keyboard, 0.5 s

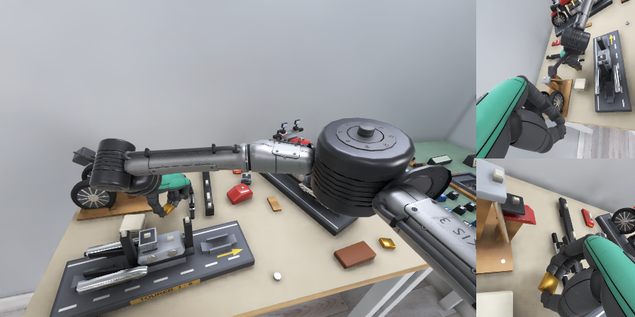R -142 379 359, 1 100 3, 37 -3 93, 23, tips 15 25 125, 24 64 125, 7 63 126, -10 41 57, -22 41 52. L -375 130 165, 0 100 -1, -65 0 -76, 0, tips 15 -39 123, 18 -50 125, 6 -44 68, -10 -41 61, -22 -41 55. Base. Camera 424, 4 54 84, 100 -7 0

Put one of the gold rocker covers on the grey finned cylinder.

R> r54 s4 q1 x15 ring 0 2 0 little 0 1 -1
